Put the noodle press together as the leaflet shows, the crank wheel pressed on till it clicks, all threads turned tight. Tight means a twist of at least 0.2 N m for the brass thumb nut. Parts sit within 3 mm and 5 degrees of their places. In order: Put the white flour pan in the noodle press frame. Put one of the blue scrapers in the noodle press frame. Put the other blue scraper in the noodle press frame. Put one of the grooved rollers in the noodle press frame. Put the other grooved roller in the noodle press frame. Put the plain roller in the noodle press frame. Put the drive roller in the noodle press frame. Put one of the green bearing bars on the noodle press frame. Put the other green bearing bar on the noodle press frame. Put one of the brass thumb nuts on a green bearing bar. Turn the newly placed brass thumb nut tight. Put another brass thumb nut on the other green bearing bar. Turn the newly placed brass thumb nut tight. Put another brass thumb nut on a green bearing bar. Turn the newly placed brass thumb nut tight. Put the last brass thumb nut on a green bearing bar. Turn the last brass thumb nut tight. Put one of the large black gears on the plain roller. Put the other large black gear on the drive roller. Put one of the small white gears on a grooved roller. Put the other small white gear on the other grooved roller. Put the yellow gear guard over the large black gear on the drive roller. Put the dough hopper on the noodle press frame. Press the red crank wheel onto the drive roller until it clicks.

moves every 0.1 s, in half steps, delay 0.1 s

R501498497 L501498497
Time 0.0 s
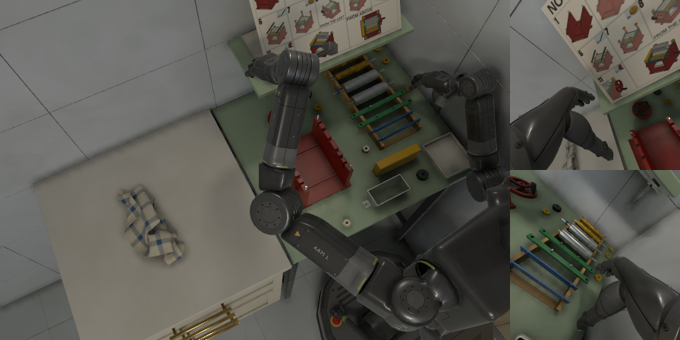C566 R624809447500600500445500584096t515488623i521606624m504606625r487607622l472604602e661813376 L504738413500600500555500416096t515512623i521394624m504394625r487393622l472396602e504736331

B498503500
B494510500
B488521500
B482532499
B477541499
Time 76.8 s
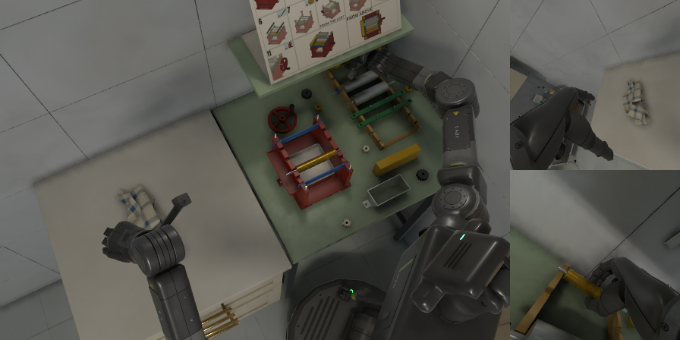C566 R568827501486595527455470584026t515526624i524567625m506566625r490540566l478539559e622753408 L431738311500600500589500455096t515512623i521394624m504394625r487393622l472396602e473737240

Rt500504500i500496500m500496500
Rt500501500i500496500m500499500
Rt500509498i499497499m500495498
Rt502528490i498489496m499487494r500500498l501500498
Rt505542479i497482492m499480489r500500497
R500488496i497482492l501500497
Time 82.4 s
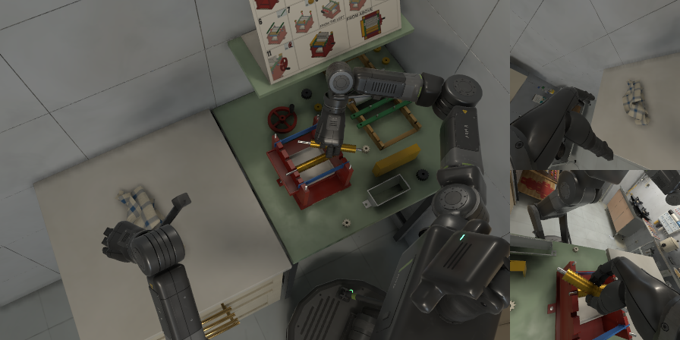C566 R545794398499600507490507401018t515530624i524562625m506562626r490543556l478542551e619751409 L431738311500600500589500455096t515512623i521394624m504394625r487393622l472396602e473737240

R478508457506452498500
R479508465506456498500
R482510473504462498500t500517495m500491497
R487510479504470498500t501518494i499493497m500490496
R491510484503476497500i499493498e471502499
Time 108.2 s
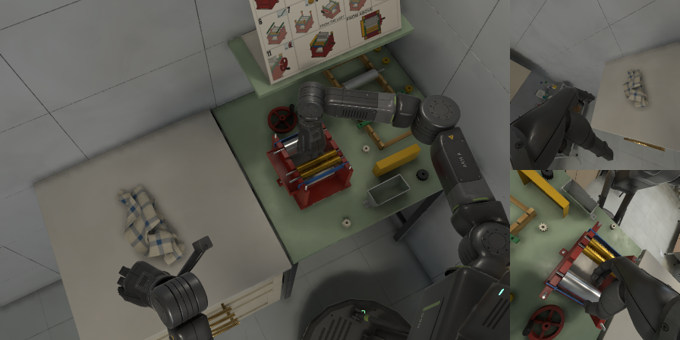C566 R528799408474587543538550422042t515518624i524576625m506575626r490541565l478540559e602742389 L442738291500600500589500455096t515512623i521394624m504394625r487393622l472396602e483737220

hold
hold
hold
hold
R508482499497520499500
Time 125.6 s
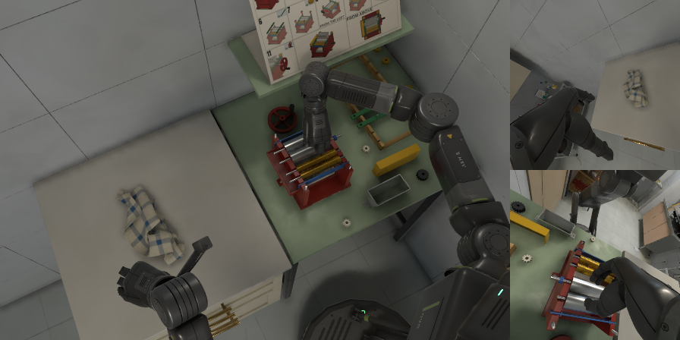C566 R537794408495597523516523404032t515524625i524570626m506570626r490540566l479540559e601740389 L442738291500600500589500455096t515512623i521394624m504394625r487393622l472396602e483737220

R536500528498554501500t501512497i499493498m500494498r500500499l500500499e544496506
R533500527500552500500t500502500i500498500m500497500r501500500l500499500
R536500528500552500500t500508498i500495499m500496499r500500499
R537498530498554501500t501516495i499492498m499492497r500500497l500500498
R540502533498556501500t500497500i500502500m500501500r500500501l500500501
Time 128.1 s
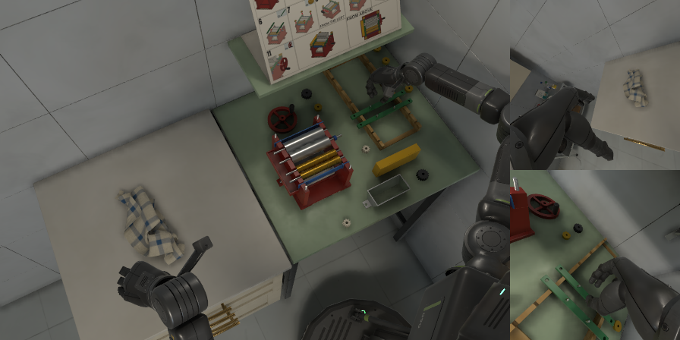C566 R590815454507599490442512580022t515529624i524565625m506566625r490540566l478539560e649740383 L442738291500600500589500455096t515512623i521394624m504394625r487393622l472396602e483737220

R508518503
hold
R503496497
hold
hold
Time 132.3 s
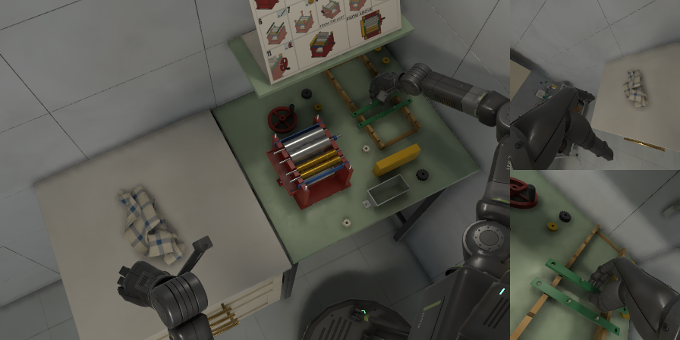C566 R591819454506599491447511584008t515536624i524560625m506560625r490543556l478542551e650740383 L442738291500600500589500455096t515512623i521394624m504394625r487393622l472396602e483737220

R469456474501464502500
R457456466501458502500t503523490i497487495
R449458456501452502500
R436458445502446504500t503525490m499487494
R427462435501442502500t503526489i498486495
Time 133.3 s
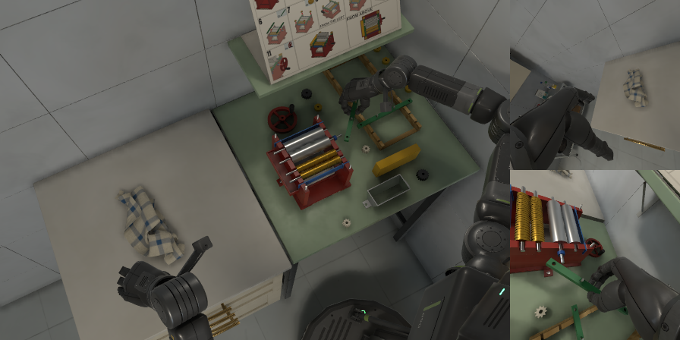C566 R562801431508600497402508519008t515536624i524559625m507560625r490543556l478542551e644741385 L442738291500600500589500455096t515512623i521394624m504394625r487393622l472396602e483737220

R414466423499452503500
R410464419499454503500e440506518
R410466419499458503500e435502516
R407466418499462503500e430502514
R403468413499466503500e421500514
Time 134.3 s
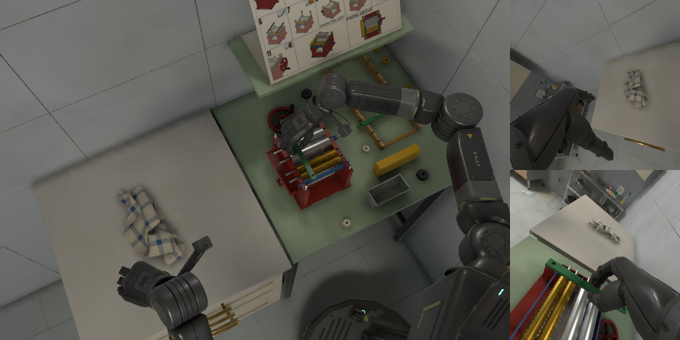C566 R519791394505600500409504459008t515536624i524559625m507560625r490543556l478542551e613743390 L442738291500600500589500455096t515512623i521394624m504394625r487393622l472396602e483737220

R491516489
R498502494501498502500
hold
hold
hold
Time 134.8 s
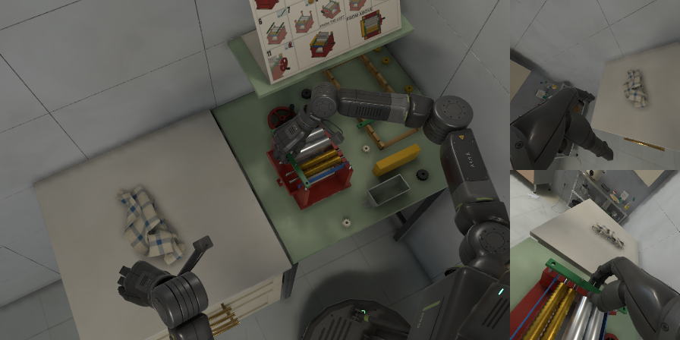C566 R516795392503600499411503455008t515536624i524559625m507560625r490543556l478542551e610745390 L442738291500600500589500455096t515512623i521394624m504394625r487393622l472396602e483737220

Rt503524489i498487495
hold
hold
R504498498503502501500
R506500498505502502500t503526489i497486495m499486493
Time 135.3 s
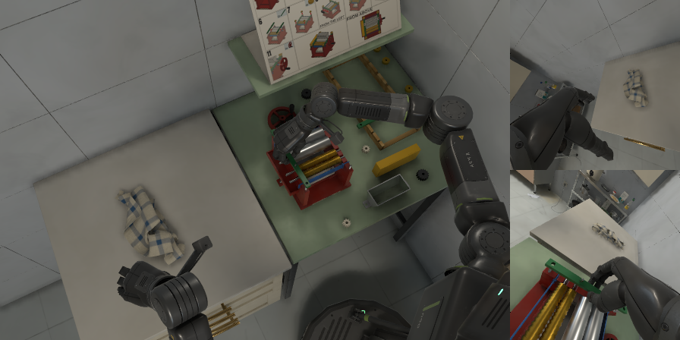C566 R516795392503600499411502455008t515536623i524559625m507560625r490543556l478542551e610745390 L442738291500600500589500455096t515512623i521394624m504394625r487393622l472396602e483737220

R505502496505502502500
R503502497503502503500
R503500497503502501500
Rt503525490i498487495
R501496497
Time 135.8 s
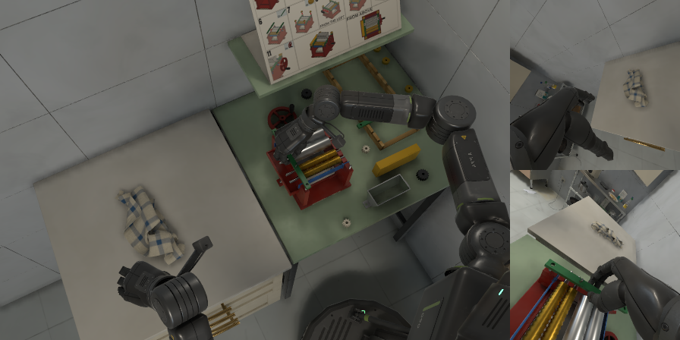C566 R516796392502600502410502457008t515536624i524559625m507560625r490543556l478542551e612745390 L442738291500600500589500455096t515512623i521394624m504394625r487393622l472396602e483737220

Rt503523490i498488495m498487493
Rt503522491m498488494
Rt503521491i497489496
Rt503522491
Rt503524490i497488495
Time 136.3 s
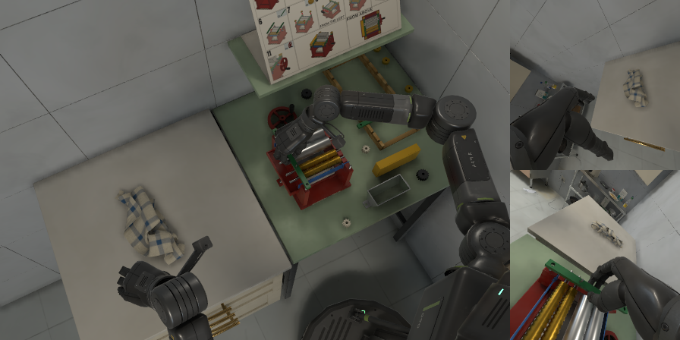C566 R516796392502600503410503457009t515536624i524559625m506559625r490543556l478542551e612745390 L442738291500600500589500455096t515512623i521394624m504394625r487393622l472396602e483737220

hold
Rt503525489i498486494m500487493
Rt503526489
Rt503527488i498485494m499486493
R500496496497498499500
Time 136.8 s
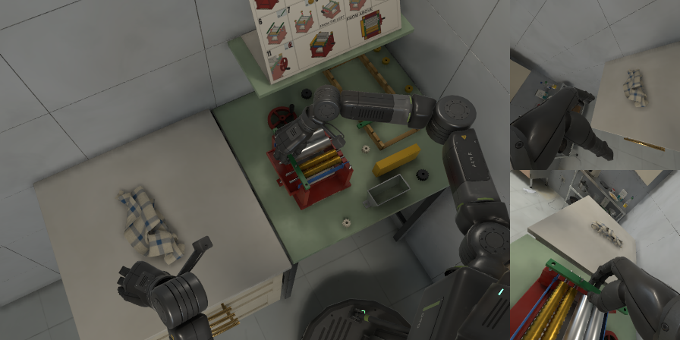C566 R516796392502600503410503457008t515536624i523559625m507559624r490543556l478542551e612745390 L442738291500600500589500455096t515512623i521394624m504394625r487393622l472396602e483737220

Ri498486495
R498496496497496497500
hold
R499496498497498499500
Rt503525489m499487493
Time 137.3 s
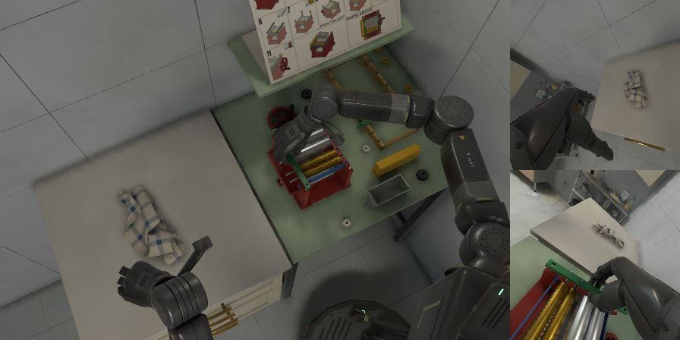C566 R516796391503600500411503455008t515536624i524559625m506559625r490543556l478542551e610745390 L442738291500600500589500455096t515512623i521394624m504394625r487393622l472396602e483737220

hold
hold
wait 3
R500498496
R500500496499502498500
R502504495
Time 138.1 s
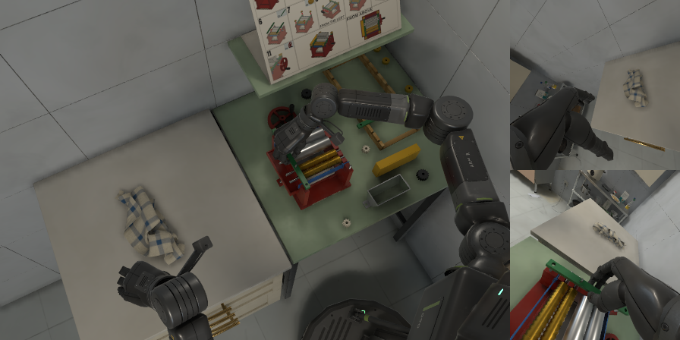C566 R516796391503600500411503455008t515536624i524559625m505559624r490543556l478542551e610746390 L442738291500600500589500455096t515512623i521394624m504394625r487393622l472396602e483737220

R503510497
R501514497
R501514497
R501514497
R501512497
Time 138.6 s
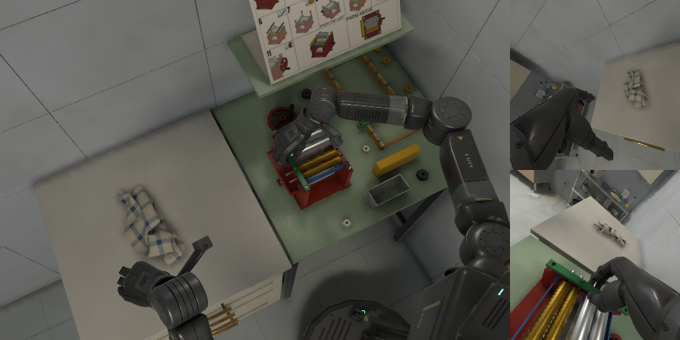C566 R516799391504600499411503455008t515536624i524559625m505559624r490543556l478542551e610747390 L442738291500600500589500455096t515512623i521394624m504394625r487393622l472396602e483737220

R501508497
hold
hold
hold
hold
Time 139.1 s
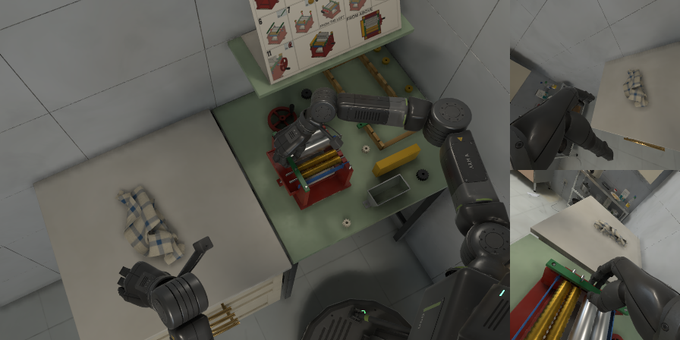C566 R516800391504600499411503455008t515536624i524559625m505559624r490543556l478542551e610747390 L442738291500600500589500455096t515512623i521394624m504394625r487393622l472396602e483737220

Rt501526489i497486494m501487494
hold
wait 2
Rt500513495i499493497m499494497
Rt499500500i501500500m499500500
Rt500499500i500501500m500501500
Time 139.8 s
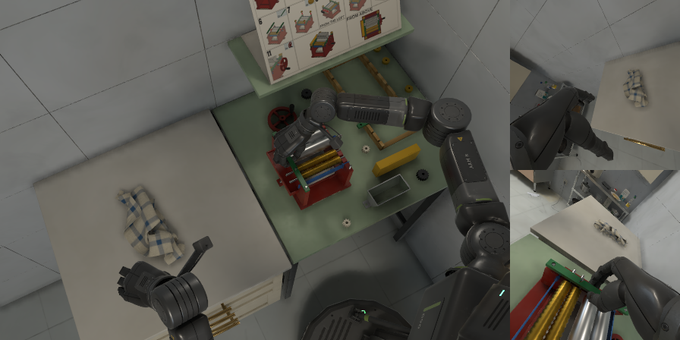C566 R516800391504600499410503456009t515536624i523560625m507560625r490543556l478542551e610747390 L442738291500600500589500455096t515512623i521394624m504394625r487393622l472396602e483737220

Rt500498500i500501500m500501500
Rt499498500i499502500m500502500
Rt499497500i500503500m500503500
Rt498495500i500503500m500503500
hold
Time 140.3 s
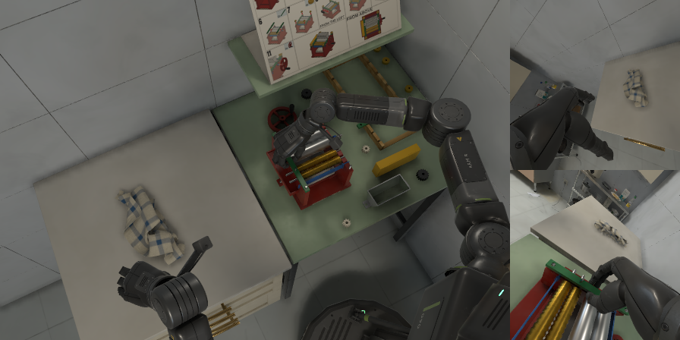C566 R516801391504600499411503455015t517533623i523563625m507563625r490543556l478542551e610747390 L442738291500600500589500455096t515512623i521394624m504394625r487393622l472396602e483737220

Rt497495500
hold
Rt496496501
hold
Rt496497501
Rt495496501
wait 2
R503488501t495497501
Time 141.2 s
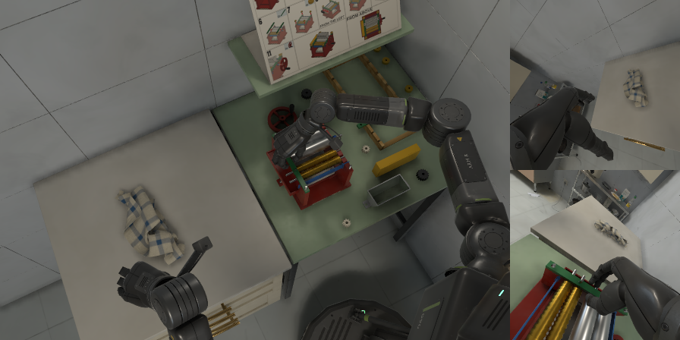C566 R516801391504600499411503455019t516530624i523564625m507564625r490543556l478542551e610747390 L442738290500600500589500455096t515512623i521394624m504394625r487393622l472396602e483737220

R501474502
R500464500t495498500
R500466496t501500500r500498502l500499502
R502476495t503501500r500499504
Ri501501500m500501500r500497505l501498505
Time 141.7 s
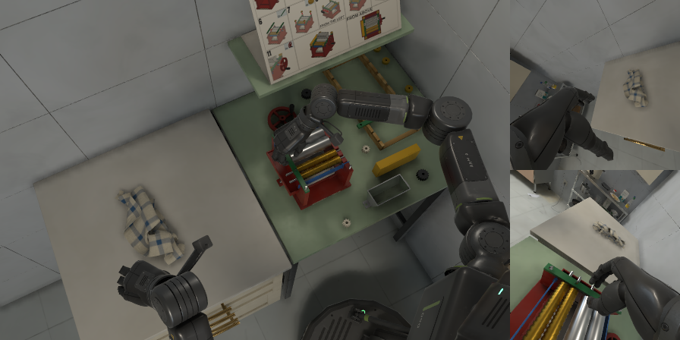C566 R516796391504600499411503455022t512527624i523564625m507564625r490542556l478542552e610746390 L442738291500600500589500455096t515512623i521394624m504394625r487393622l472396602e483737220

Rt502501500r500499506l500499504
Rm499501500r500500504l500500503
Rr500501503l500500502
Rr500500502
Rr500500502l500500501
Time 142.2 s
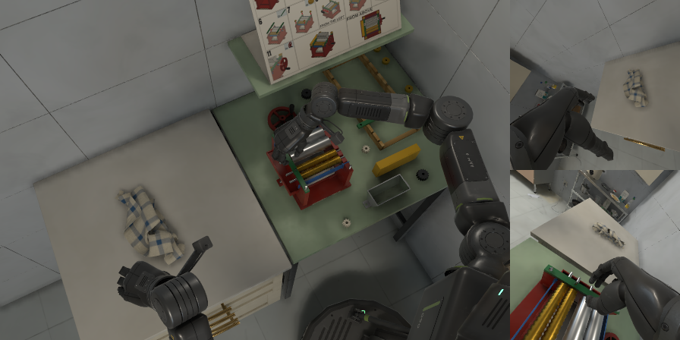C566 R516795391504600499411503455022t515528624i524565625m506565625r490541564l478540557e610746390 L442738291500600500589500455096t515512623i521394624m504394625r487393622l472396602e483737220

Rl501500501
Rr500500501
Re495518498
Rl500499501e492534497
R501498497e491540495
Re491538495
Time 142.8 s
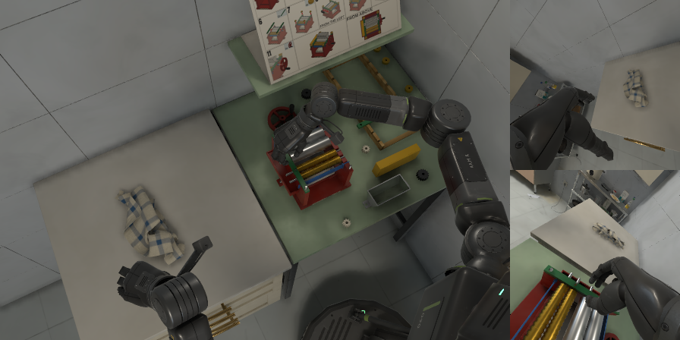C566 R516795391504600499411503455022t515528624i524565625m506565625r490541566l479539559e610749389 L442738291500600500589500455096t515512623i521394624m504394625r487393622l472396602e483737220

Re488542492
Re487546490
Re485544489
Re484544487
Re481544486
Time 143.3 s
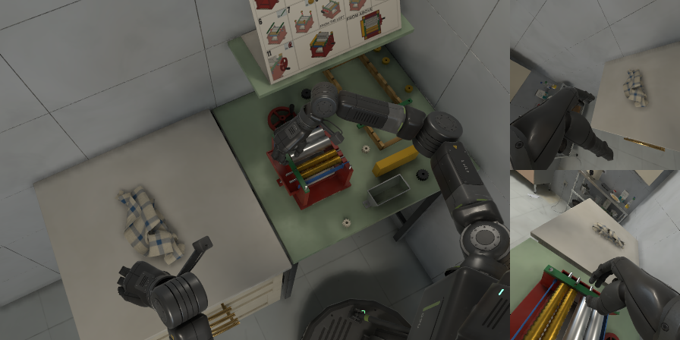C566 R516794391504600499411503455022t515528624i524565625m506565625r490541566l479539559e608759387 L442738291500600500589500455096t515512623i521394624m504394625r487393622l472396602e483737220

Re478546483
Re474548480
Re471548477
Re468546475
Re465544473
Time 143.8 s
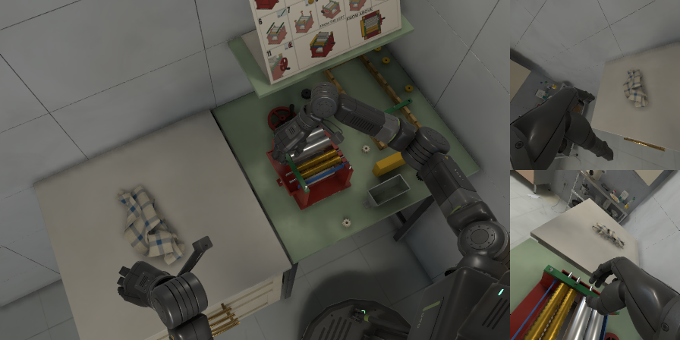C566 R516794391504600499411503455022t515528624i524565625m506565625r490541566l479539559e602773382 L442738291500600500589500455096t515512623i521394624m504394625r487393622l472396602e483737220

hold
hold
hold
hold
hold
hold
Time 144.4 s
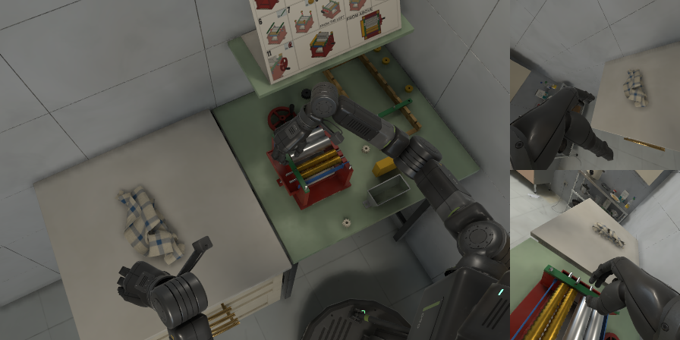C566 R516794391504600499411503455022t515528624i524565625m506565625r490541566l479539559e600776380 L442738291500600500589500455096t515512623i521394624m504394625r487393622l472396602e483737220

R522496512500512500500
R549494529500528500500
R582494550500544500500e586506508
R600496562500554500500
R610500571501558502500
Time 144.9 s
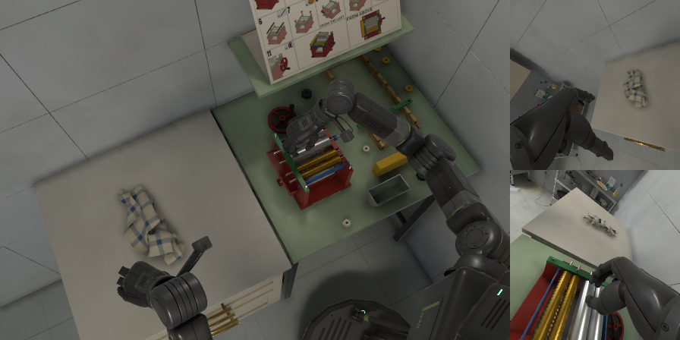C566 R529794400504600498402503480022t515528624i524565625m506565625r490541566l479539559e615777381 L442738291500600500589500455096t515512623i521394624m504394625r487393622l472396602e483737220

R611504573503560501500
R607510570502558499500
R602514568502554499500e591494479
R605520569502554499500e578508469
R607524568502554499500e565520464
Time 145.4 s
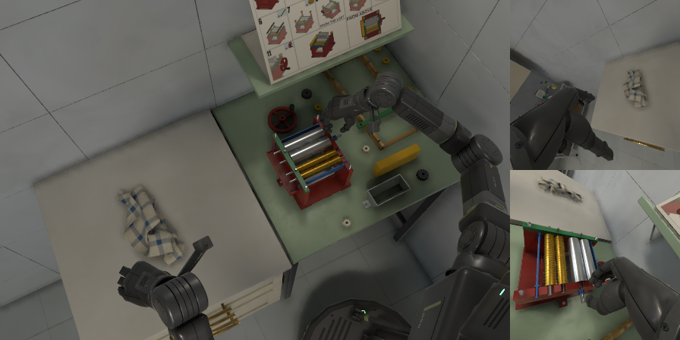C566 R553796417502600498403502524022t515528624i524565625m506565625r490541566l479539559e637774379 L442738291500600500589500455096t515512623i521394624m504394625r487393622l472396602e483737220

R609530569502554499500
R612534570502556499500
R609536569502554499500
R609540569502554499500
R603550565504554498500
